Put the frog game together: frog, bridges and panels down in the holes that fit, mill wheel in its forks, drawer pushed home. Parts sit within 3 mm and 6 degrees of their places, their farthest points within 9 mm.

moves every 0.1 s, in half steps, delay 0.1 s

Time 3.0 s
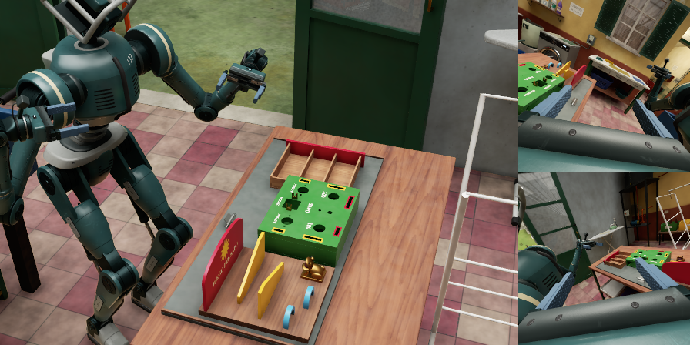C534 R386712625587507549549504413110e323780615 L483735697473506404406476525110e453787772

hold
R500494500 L500494500
R500482500e500482500 L500482500e500482500
R500464500e500464500 L500464500e500464500
R500452500e500452498 L500452500e502454500
R500448500e498450492 L500448500e506452501
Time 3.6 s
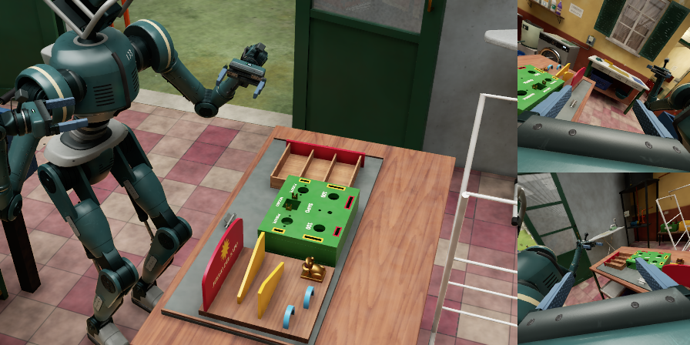C534 R386705625587507549549504413110e323773614 L483728697473506404406477525110e454780772

R500452500e499452494 L500452500e504454501
R500458500e500458500 L500458500e500458500
R500464500e501464506 L500464500e496462499
R500476500e503474514 L500476500e490468500
hold
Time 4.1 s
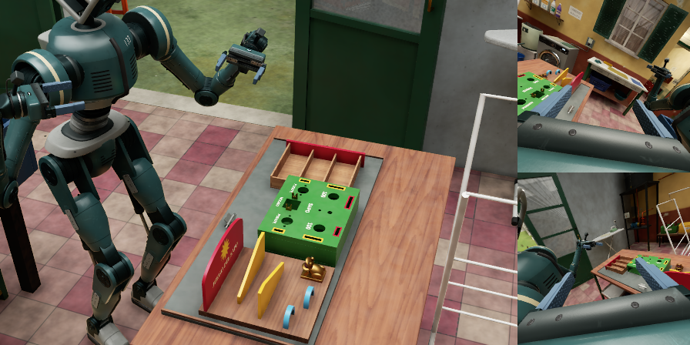C534 R386695625587507549549504413110e323763614 L483717697473506404406477525110e454769772

hold
hold
hold
R500498500
L500498500 B501499502
B506497510
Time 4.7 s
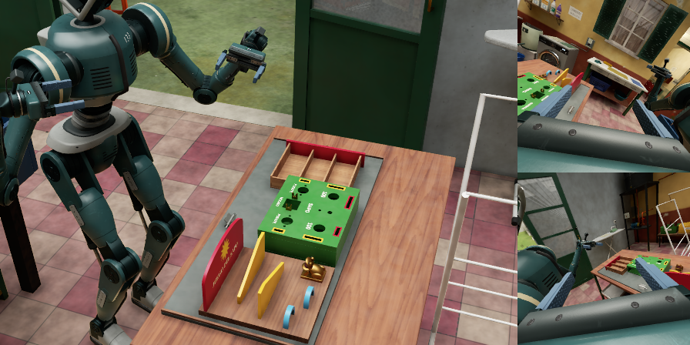C534 R386695625587507549549504413110e323763614 L483718697473506404406476525110e453769772

B514493524
B523490539
B531486552
B537484561
B541482569
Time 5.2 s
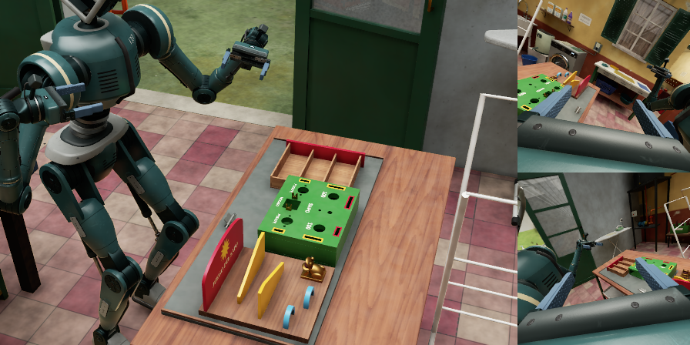C534 R403695618580507560559504420110e346763597 L491717702486506401404477513110e451769772

B544481573
B545481576
B544481574
B542482571
B538484563
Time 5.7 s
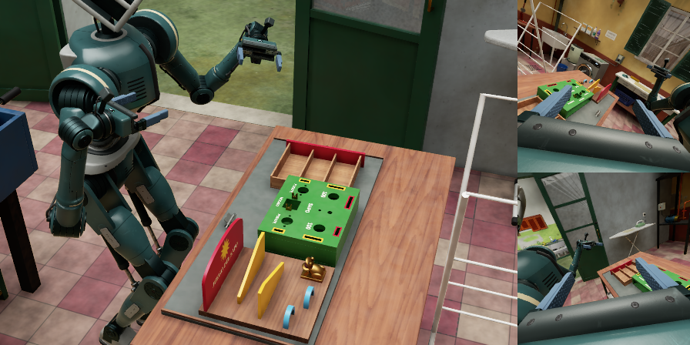C534 R442695610561507579579504439110e393763574 L505717714512506401404476486110e447769772

B531486553
B524489541
B516493528
B507497513
hold
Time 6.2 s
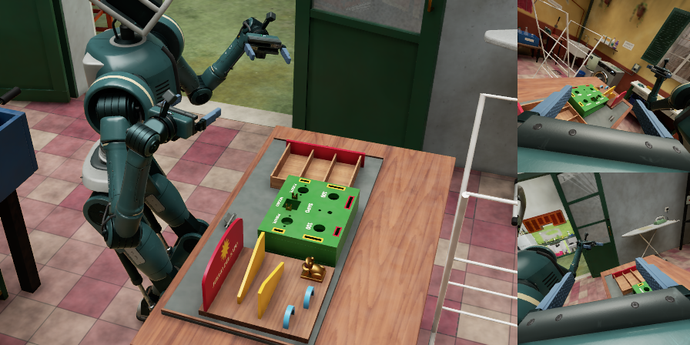C534 R466695610548507588588504452110e419763568 L511717723528506404407476472110e446769771

hold
hold
hold
hold
hold
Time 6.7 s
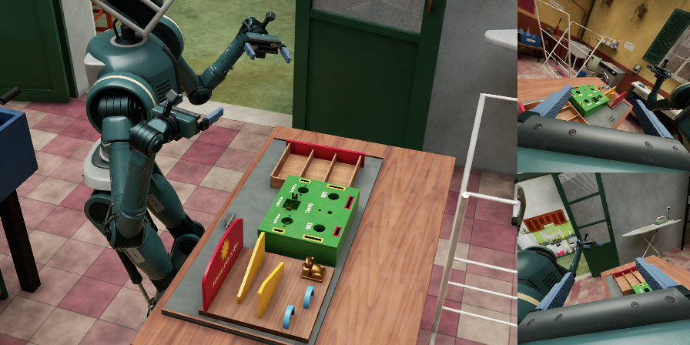C534 R466695611548507587587504452110e418763568 L511717723528506404407476472110e445769771

hold
R506500499500500502500
R514502497501502506500
R526504497502504510500e511496496
R540506494503506514500e520494496
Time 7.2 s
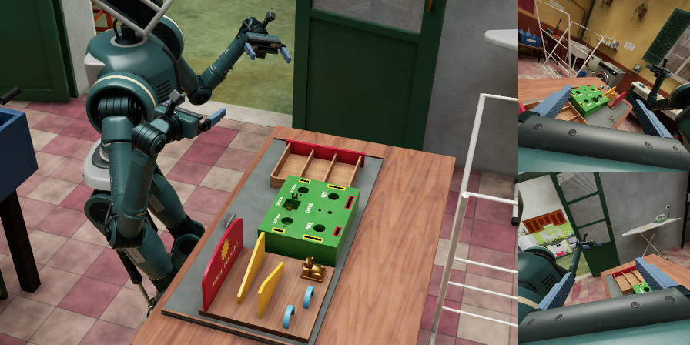C534 R469695610549508587587508451110e419762568 L511717723528506404407476472110e446769771

R552508494503506518500e523490494
R564512494504508522500e523486492
R574518494503512526500e526484489
R584524494502516530500e528480486
R591532495500518533500e530478486
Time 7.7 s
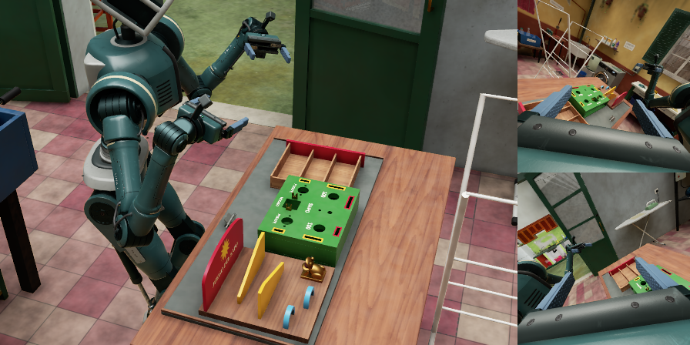C534 R486699609553517583578527444110e426758565 L511717723528506404407476472110e446769771

R599542493497522535500e532474486
R602554493493524538500e532472486
R604562488491528538500e530470486
R601572485489532539500e528468486
R595580478485536538500e526468485
